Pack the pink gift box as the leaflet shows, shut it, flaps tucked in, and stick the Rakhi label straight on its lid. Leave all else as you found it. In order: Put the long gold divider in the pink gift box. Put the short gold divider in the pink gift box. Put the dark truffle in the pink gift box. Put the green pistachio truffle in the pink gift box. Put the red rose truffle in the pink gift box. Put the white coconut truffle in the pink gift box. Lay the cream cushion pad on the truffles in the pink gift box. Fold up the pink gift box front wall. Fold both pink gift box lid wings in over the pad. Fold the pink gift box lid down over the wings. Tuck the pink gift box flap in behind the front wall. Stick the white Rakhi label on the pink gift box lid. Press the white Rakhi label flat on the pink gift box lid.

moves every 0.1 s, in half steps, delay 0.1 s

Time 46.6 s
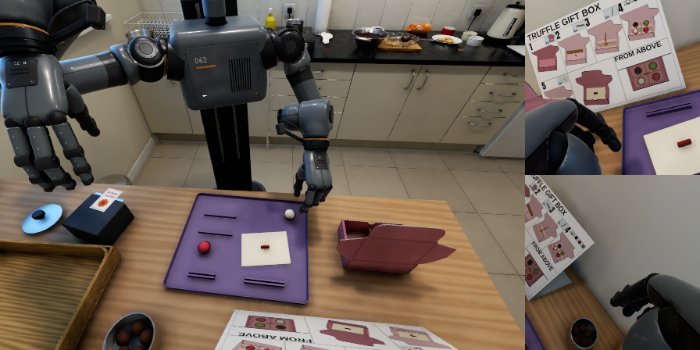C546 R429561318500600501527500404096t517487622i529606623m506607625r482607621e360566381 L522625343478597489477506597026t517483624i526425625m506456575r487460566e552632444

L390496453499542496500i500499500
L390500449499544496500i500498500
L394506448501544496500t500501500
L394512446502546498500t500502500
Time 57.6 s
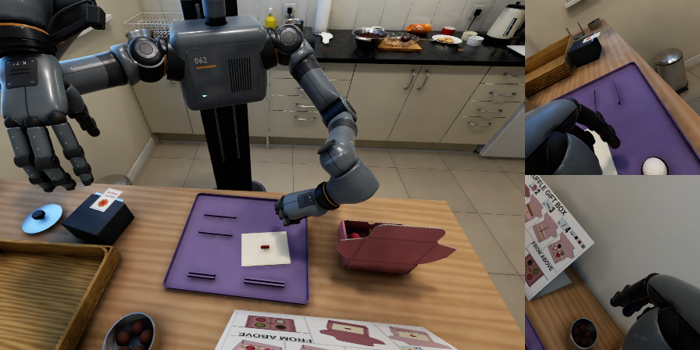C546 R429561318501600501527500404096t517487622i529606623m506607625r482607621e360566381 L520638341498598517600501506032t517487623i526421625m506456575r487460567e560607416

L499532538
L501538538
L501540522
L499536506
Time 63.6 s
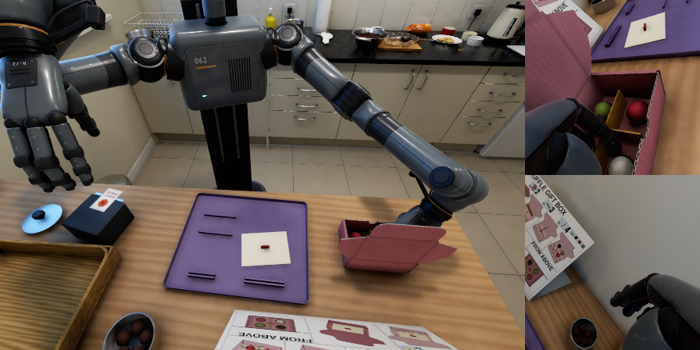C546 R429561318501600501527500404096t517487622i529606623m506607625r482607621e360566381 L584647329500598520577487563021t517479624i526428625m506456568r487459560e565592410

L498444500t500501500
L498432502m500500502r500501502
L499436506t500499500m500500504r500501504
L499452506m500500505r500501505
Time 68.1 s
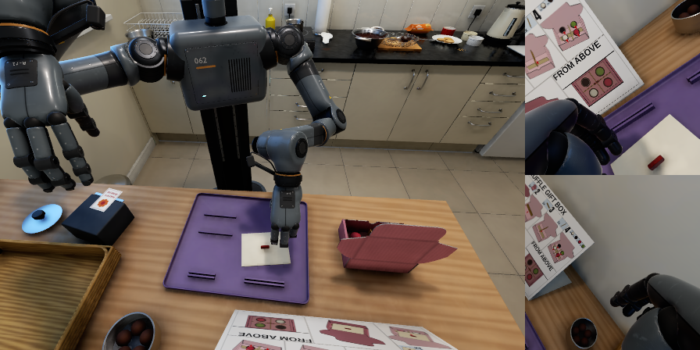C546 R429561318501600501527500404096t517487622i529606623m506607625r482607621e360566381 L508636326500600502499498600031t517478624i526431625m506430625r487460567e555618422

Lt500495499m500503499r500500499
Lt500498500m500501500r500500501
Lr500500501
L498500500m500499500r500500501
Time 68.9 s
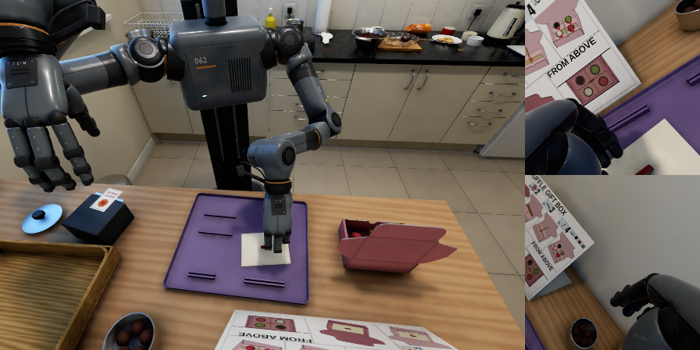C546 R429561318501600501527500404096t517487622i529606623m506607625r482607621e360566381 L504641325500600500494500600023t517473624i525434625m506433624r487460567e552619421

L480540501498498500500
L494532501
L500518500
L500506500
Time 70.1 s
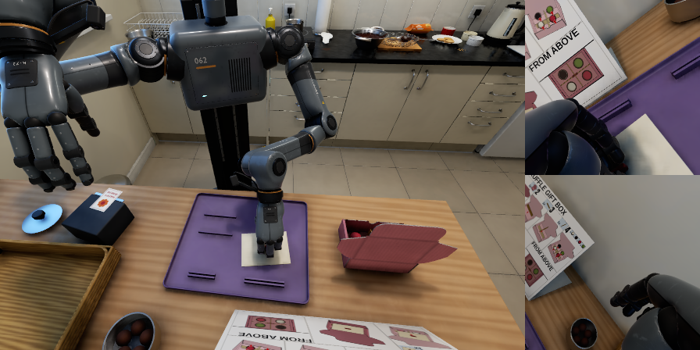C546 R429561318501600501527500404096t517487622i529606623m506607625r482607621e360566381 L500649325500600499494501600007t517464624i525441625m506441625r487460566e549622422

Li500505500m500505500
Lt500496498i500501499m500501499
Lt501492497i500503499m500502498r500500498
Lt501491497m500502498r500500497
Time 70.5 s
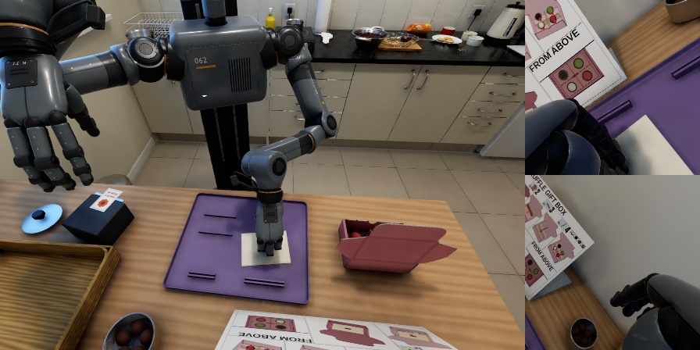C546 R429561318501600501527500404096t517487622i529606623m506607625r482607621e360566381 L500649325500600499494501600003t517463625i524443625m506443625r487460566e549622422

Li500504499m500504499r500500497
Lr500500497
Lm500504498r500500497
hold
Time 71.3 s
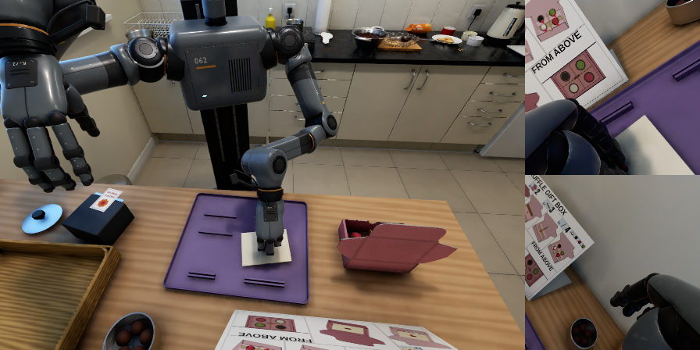C546 R429561318501600501527500404096t517487622i529606623m506607625r482607621e360566381 L500646325500600499493501600002t517462624i524443625m506443624r487460559e549622422

L508416503
L515402508502502498500
L524396511e519464475
L541402517500504500500
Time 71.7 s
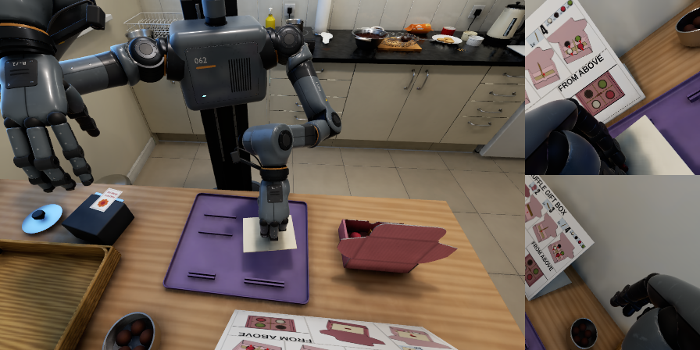C546 R429561318501600501527500404096t517487622i529606623m506607625r482607621e360566381 L503627326501600499495501600002t517461624i524443625m506443625r487459559e550618418

L560412522500506500500
L579436529500506500500
L593458532498504500500
L605482528498504500500
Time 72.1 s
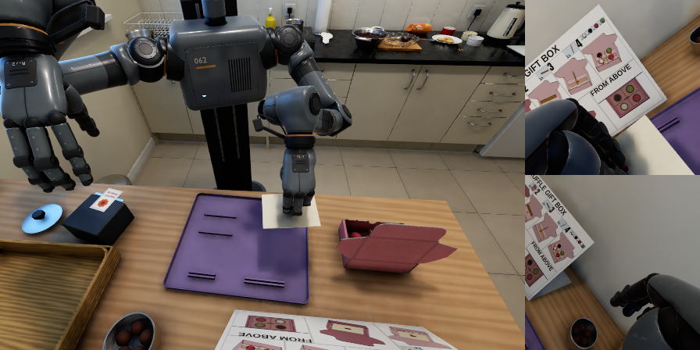C546 R429561318501600501527500404096t517487622i529606623m506607625r482607621e360566381 L517611332501600498499502600002t517461624i524443625m506443625r487459559e558612419

L608500523498504502500
L607512517500504502500
L608518509
L609522503500502500500
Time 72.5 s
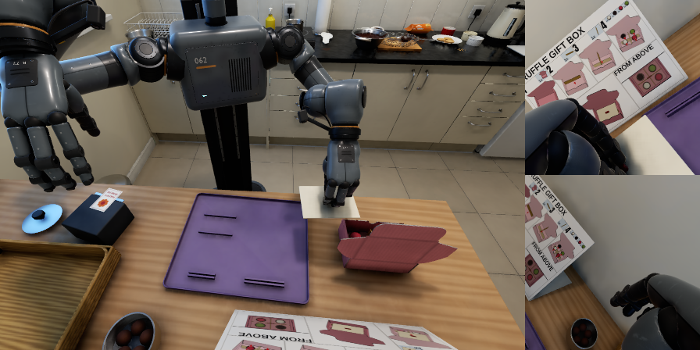C546 R429561318501600501527500404096t517487622i529606623m506607625r482607621e360566381 L541611336500600497502503600002t517461624i524443625m506443625r487459559e568613431

L606526495500504500500
L603532486502506500500
L597538474504506499500
L572550464504506497500
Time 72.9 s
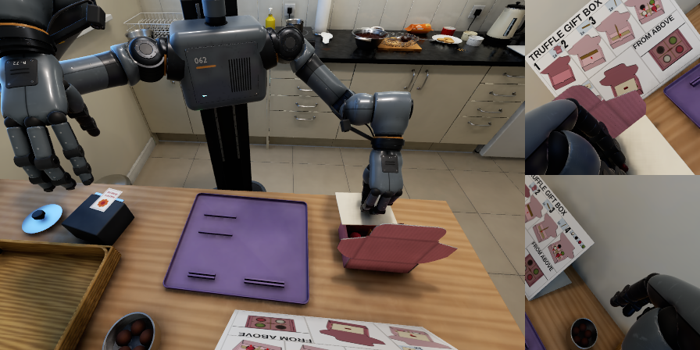C546 R429561318501600500527500404096t517487622i529606623m506607625r482607621e360566381 L564617334499600499506502600002t517461624i524443625m506443625r487459559e573612438

L547558459
L522554467500502498500
L505538479500502498500
L499518490
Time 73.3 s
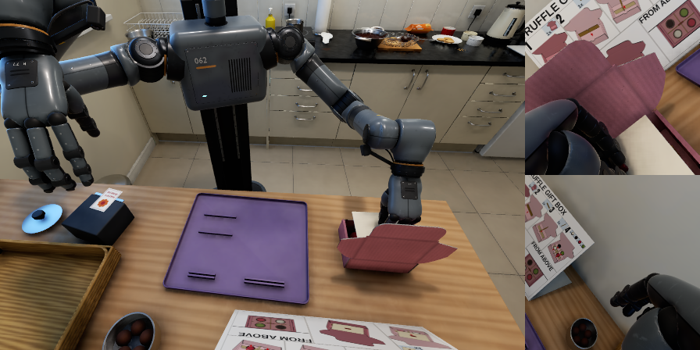C546 R429561318501600501527500404096t517487622i529606623m506607625r482607621e360566381 L574628327500600500509500600002t517461624i524443625m506443625r487459559e572610435

hold
hold
hold
L499510492496502503500
L498520486494504503500
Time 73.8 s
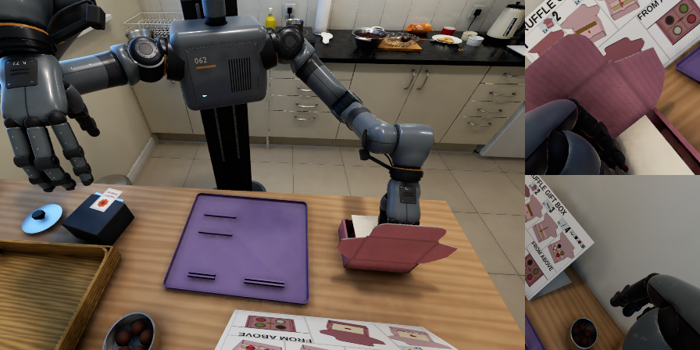C546 R429561318501600501527500404096t517487622i529606623m506607625r482607621e360566381 L574630326501600500509500600002t517461624i524443625m506443625r487459559e571611434

L498532488494502503500
L499540492
L500536498
L500526500t501494499m500503499r500499499
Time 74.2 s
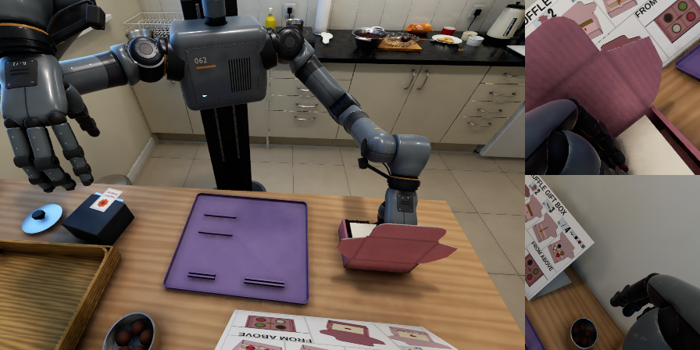C546 R429561318501600501527500404096t517487622i529606623m506607625r482607621e360566381 L573636324499600497511503599002t517461624i524443625m506443625r487459559e570613435

L498514500t500498500i500501500m500501500r500499500
Lt500501500i500499500m500499500r500501500
Li500499500r500501501
Lt500502500i500498500m500498500
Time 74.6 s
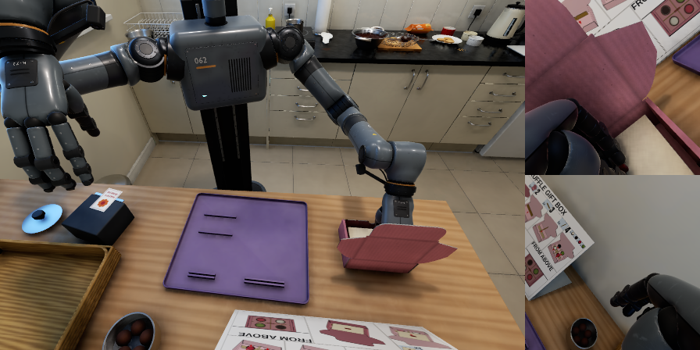C546 R429561318501600501527500404096t517487622i529606623m506607625r482607621e360566381 L573640323499600497510503599004t517462625i524442625m506442625r487458558e569614435

Lt500502500i500497500m500497500
Lt500507500i501495500m500494500r500500501
Lt500506499m500496499r500501504
Lr500501506
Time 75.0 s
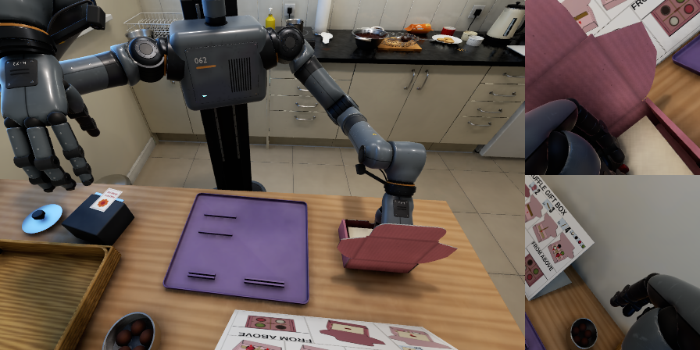C546 R429561318501600501527500404096t517487622i529606623m506607625r482607621e360566381 L573640323499600497510504599010t516465624i525439625m506439625r487459559e569614435

hold
Lr500500504
Li500501499
hold
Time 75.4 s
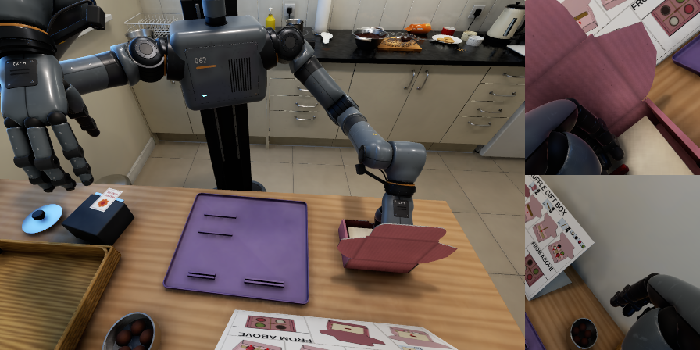C546 R429561318501600501527500404096t517487622i529606623m506607625r482607621e360566381 L573640323499600497510504599017t516470623i525436625m506437624r487460566e569614435

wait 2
L500482500498500500500
L503464506494500501500t500501500i500498500m500499500
L516464526484500502500
L529474548474498504500t500503500i500497500m500497500
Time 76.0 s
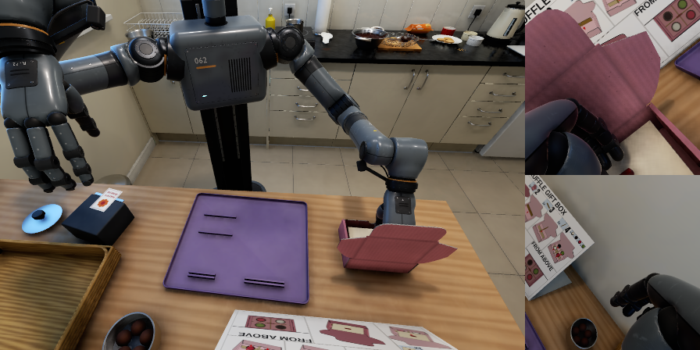C546 R429561318501600501527500404096t517487622i529606623m506607625r482607621e360566381 L573636324499600494511506599017t516470623i525437624m506437624r487460566e570614436

L537482562466498503500
L539494565466498503500i500498500
L529514547476498501500
L515532524486498500500
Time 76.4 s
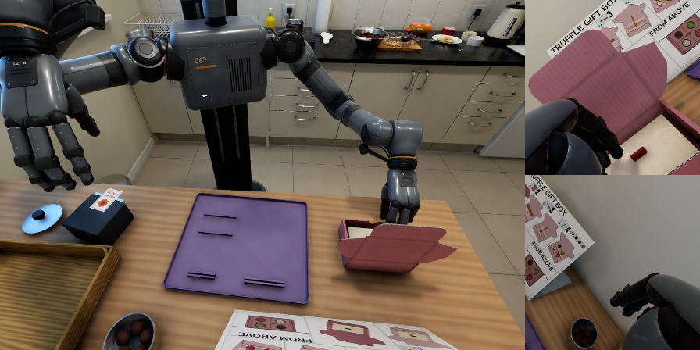C546 R429561318501600501527500404096t517487622i529606623m506607625r482607621e360566381 L580632335497596472509528595022t516473623i525434624m506434624r487460566e571620455

L507538505
L502536498
L500520498
hold
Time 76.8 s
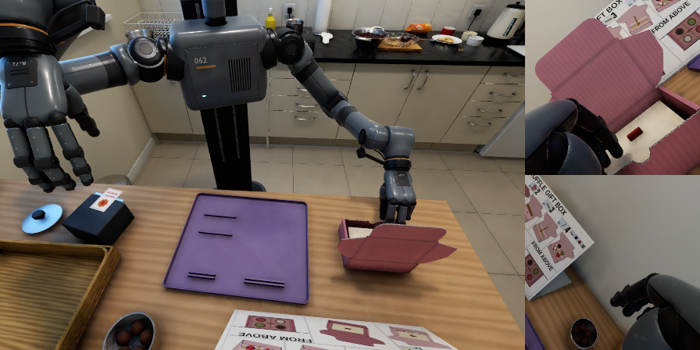C546 R429561318501600501527500404096t517487622i529606623m506607625r482607621e360566381 L582639337497594466508534594023t516473623i525434624m506434624r487460566e568623461

hold
Lt501495500i500504500m500504500
hold
L500500500
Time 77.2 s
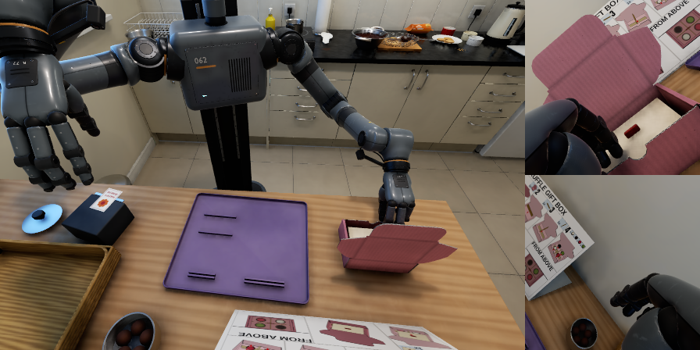C546 R429561318501600501527500404096t517487622i529606623m506607625r482607621e360566381 L582640338497594466508534594021t516472623i525434624m506434624r487460566e568623461

Lt500496500i500504500m500504500
Lt500497500m500504500
Lt500497500i500504500m500504500
Lt500496500i500504500m500504500
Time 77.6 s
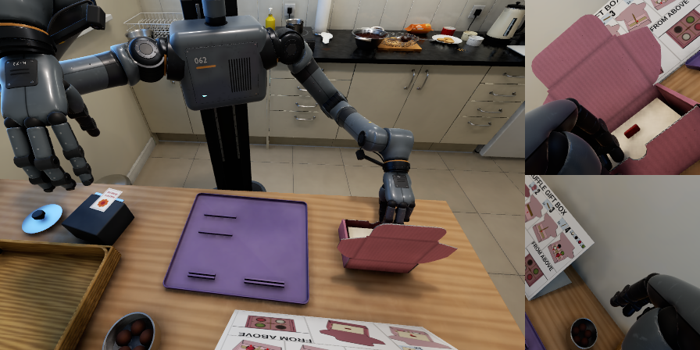C546 R429561318501600501527500404096t517487622i529606623m506607625r482607621e360566381 L582640338497594466508534594010t517466623i525439624m506440624r487460566e568623461

Li500504500m500504500
Lt500496500i500504500m500504500
Lt500496500i500504500m500504500
Lt500498500i500504500m500504500
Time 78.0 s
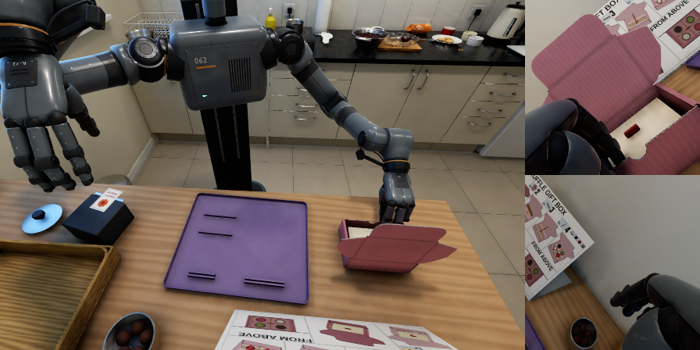C546 R429561318501600501527500404096t517487622i529606623m506607625r482607621e360566381 L583640338497594466508534594002t517463623i524444624m506444624r487460566e568623461

Li500501500m500501500
Lt500495498i500502499m500502499r500500499
Lt501490496i500503498m500503497r500500497
Lt501490496i500504498m500504497
Lt501490497m500505498r500500497
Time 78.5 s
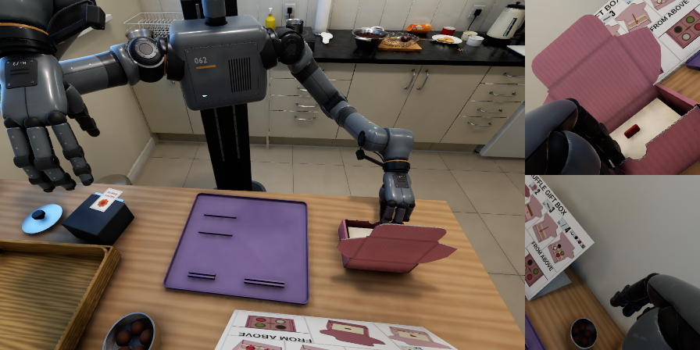C546 R429561318501600501527500404096t517487622i529606623m506607625r482607621e360566381 L582640338497594466508534594000t517461623i524445624m506446625r487460565e568623461

Li500505498r500500497
Lr500500497
Lr500500497
R506502499501502496500 L496500503500496500500
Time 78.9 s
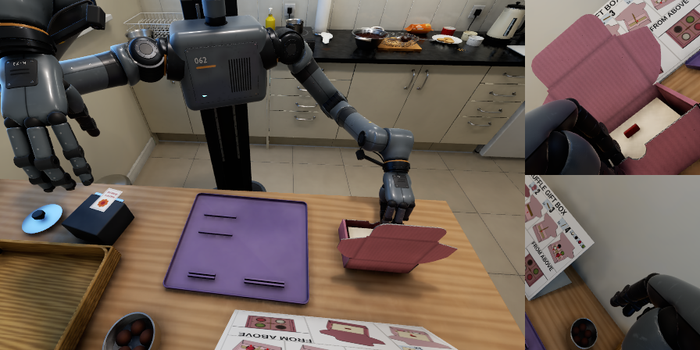C546 R429561318501600501527500404096t517487622i529606623m506607625r482607621e360566381 L583640338497594466508534594000t517460623i524446624m506446625r487460561e568623461

R514504496504504487500 L489500510500490500500m500505497r500499497
R533510489509506479500 L482500515500482500500
R560518484514510470500 L478500519500478500500
R582524477517512463500 L476500519500476500500r500499499
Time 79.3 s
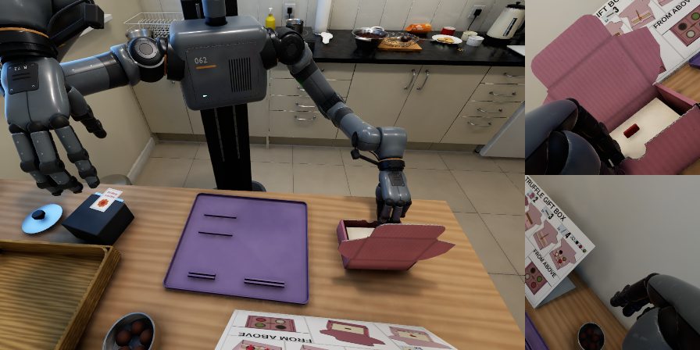C546 R433562317510599504524502403096t517487622i529606623m506607625r482607621e361568379 L580640340500594466501534594000t517460623i524446624m506446624r487459558e565626463

R595528475517514461500 L476500517500476500500
R597530474517514461500 L478500517500476500500
R599532474517514459500 L476500519500476500500
R601532474517514459500 L476500519500476500500
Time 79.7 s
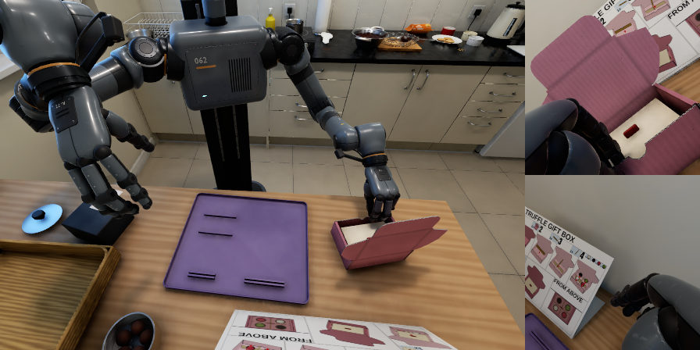C546 R454568312538591515516509402096t517487622i529606623m506607625r482607621e371575372 L576640344506594467484534593000t517460623i524445624m506446624r487458557e557632466

R599530474517514459500 L478498517500476500500
R603532472517514459500 L476500519500476500500
R601532472517514459500 L478500519500476500500
R601532474516514457500 L476500517500476500500
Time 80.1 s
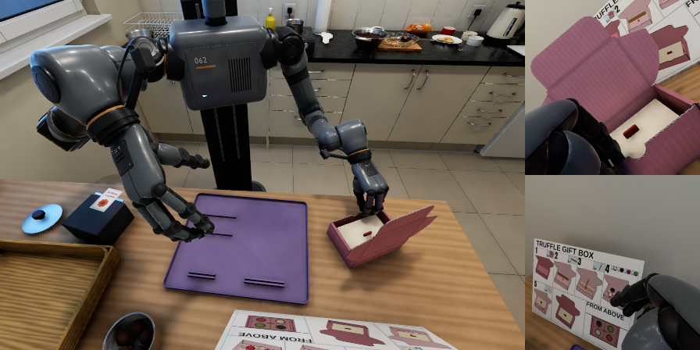C546 R477574306565573521510519402096t517487622i529606623m506607625r482607621e383585367 L571640348512594468467534588000t517460623i524445624m506446624r487458557e547637467

R602532476517516459500 L476500519500476500500
R602534476517516459500 L476498519500476500500
R604534476517516459500 L478498519500476498500
R604534476517516459500 L480500517502478498500
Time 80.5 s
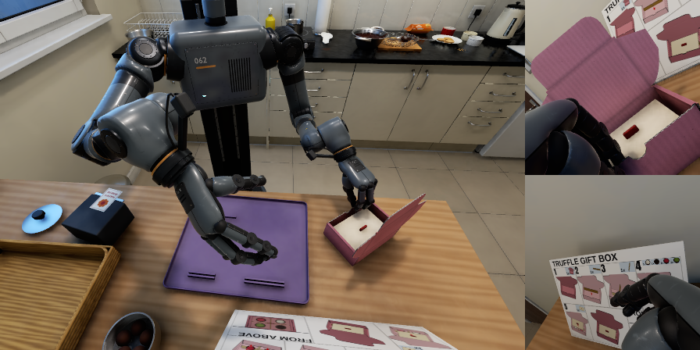C546 R500581300586547521507530405096t517487622i529606623m506607625r482607621e397596365 L566640352517594470451534580000t517460623i524445624m506446624r487458557e538641468

R604534476516516457500 L480500515502480500500
R600536476517516459500 L485500510500486500500
R592536479515514462500
R573530486514512468500 L500500502
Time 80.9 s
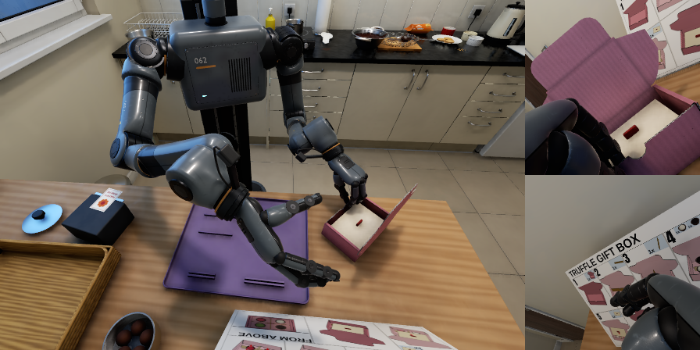C546 R520586295597520516507539408096t517487622i529606623m506607625r482607621e414605368 L562640355522594474440534573000t517460623i524445624m506446624r487458557e531642467

R547526491511510476500
R525518494506508485500 Lt501495499i500502500m500503499
Lt500501500i500499500m500501500
R500502498500502498500 Lm500499500
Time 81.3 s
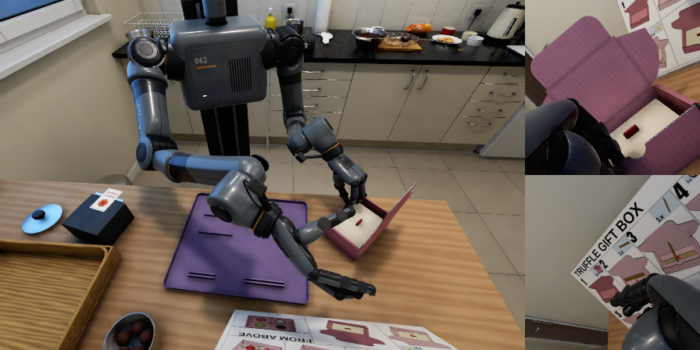C546 R535592292600498509509546411096t517487622i529606623m506607625r482607621e426609372 L562640356522594474440534572000t517461623i524445624m506446624r487458557e531642467

Lt500502500i500498500m500498500
R500500500 Lt500502500i500498500m500497500
Lt500502500i500497500m500497500
Lt500508500i501492500m500492500r500501503
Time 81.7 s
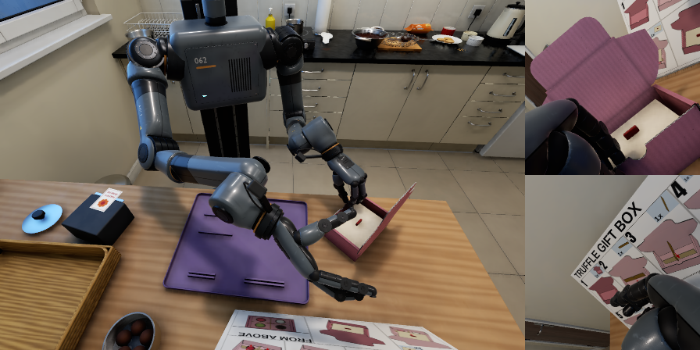C546 R535593292600497508509545411096t517487622i529606623m506607625r482607621e426610373 L562640356522594474440535572003t517463624i524443624m506444625r487458557e531642467

Lt500509500i501492500m500491500r500501505
Li501493500r500502506
Lr500500506
Lr500500504
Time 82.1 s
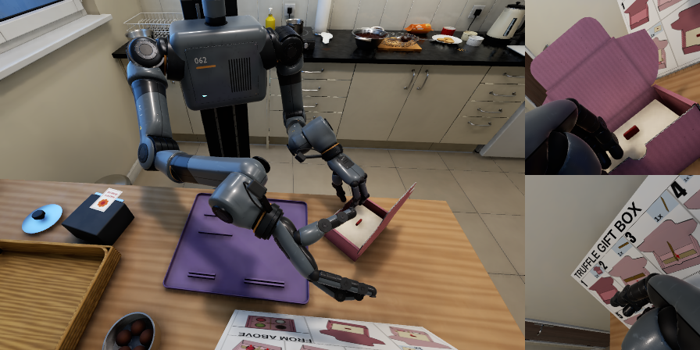C546 R535592292600497508509545411096t517487622i529606623m506607625r482607621e426610373 L562640356522594474440535572021t517472624i525434624m506434625r487460563e531642467

Lr500500503
hold
hold
L500484500
L500466500
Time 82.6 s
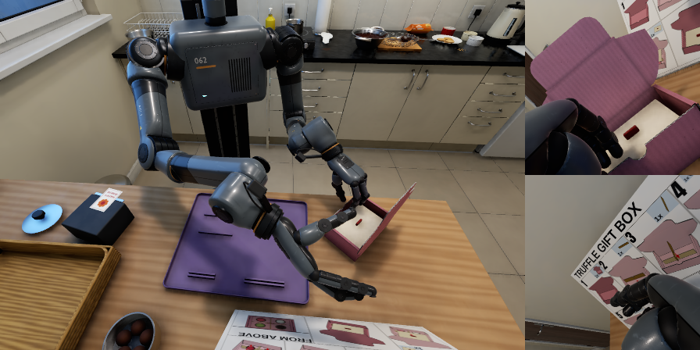C546 R535593292600497508509545411096t517487622i529606623m506607625r482607621e426610373 L562640356522594474440534572022t517472624i525433624m506434625r487460566e531642467

L498448502
L497440505
L497444505
L496458503
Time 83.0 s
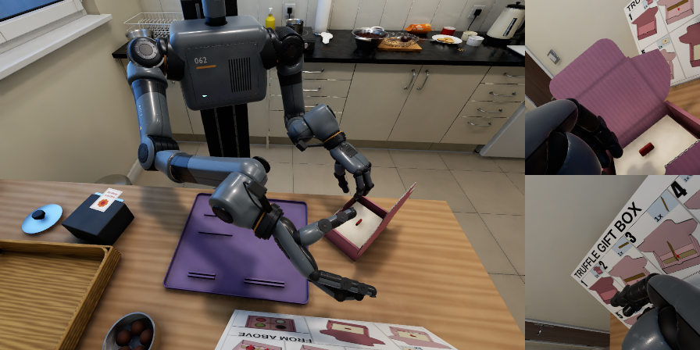C546 R535592292600497508509545411096t517487622i529606623m506607625r482607621e426610373 L562630356522594473440535572023t517472624i525433624m506434625r487460566e532642462

L498478500
hold
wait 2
Lt505499500i500496501m500499500
Lt528487498i502476501m500488503r500501507
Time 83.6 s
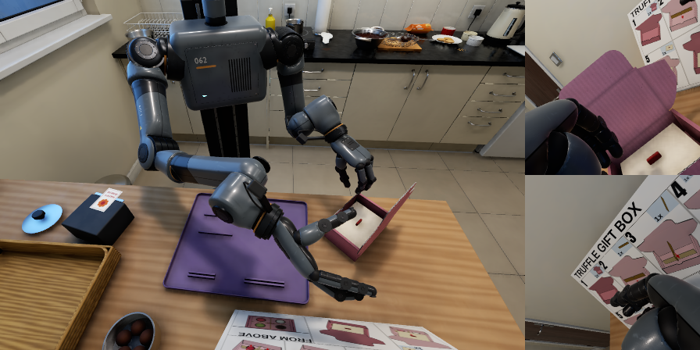C546 R535592292600497508509545411096t517487622i529606623m506607625r482607621e426610373 L561624356522594474440534572023t517472624i525433624m506434625r487460566e533642458

Lt547468486i505452493m500455502r500491533
Lt546451469i507438478m500437493r497451552
Lt521442458i505451475m500431475r492407531
Lt495452463i503472480r492409500
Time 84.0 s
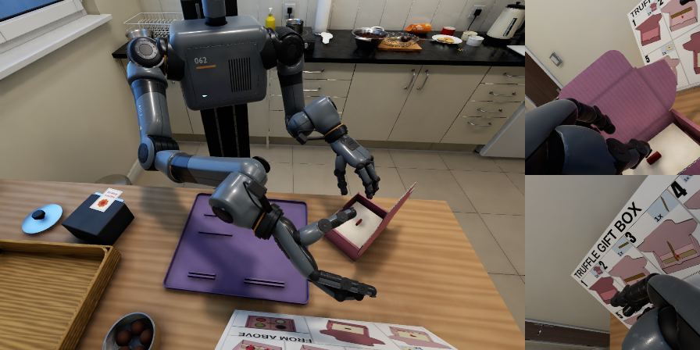C546 R535592292600497508509545411096t517487622i529606623m506607625r482607621e426610373 L561624356522594474440534572039t564445612i530387619m506393628r487451601e533642458

Li501489490
Li501495494m500493493
Lt494496498r499492492
Rt505503501i500502499
